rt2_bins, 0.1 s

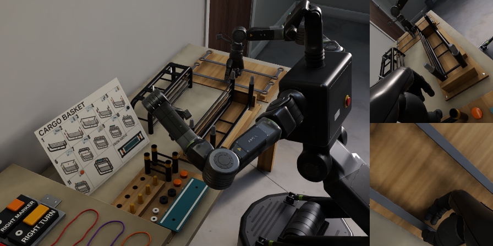R 557 -275 27, -9 77 -63, 7 -62 -78, 14, tips 15 32 125, 24 62 126, 6 61 125, -10 40 66, -21 39 59. L 406 370 176, 0 -1 -100, -14 99 -1, 16, tips 15 -26 125, 15 -68 126, 6 -44 74, -10 -40 66, -21 -39 60. Base. Camera -332 1403 1180, 45 -66 -60, -83 -56 0

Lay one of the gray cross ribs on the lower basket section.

0 128 131 128 128 128 128 217 128 128 128 128 128 128 128 128 128 128 128 128 128 128 128 135 142 122 127 128 126 213 128 128 128 128 128 128 128 128 128 128 128 128 128 128 128 128 128 128
